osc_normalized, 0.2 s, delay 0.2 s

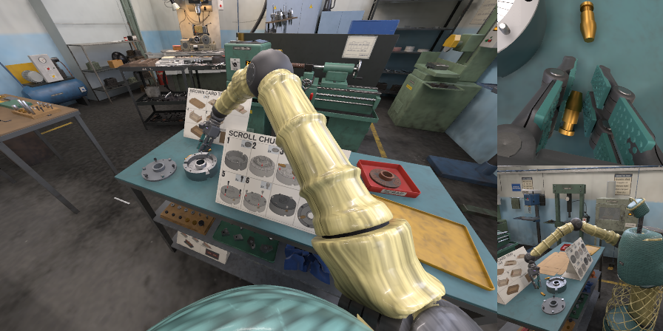R 936 -59 35, -12 55 -83, 98 20 -1, 19. Base. Head -20 40. Camera 130 -30 554, 72 -27 -64, -35 -94 0

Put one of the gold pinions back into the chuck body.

[0.002, -0.001, 0.059, 0.000, 0.000, 0.000, 0.80, 0.000, 0.000, 0.000, 0.000, 0.000]
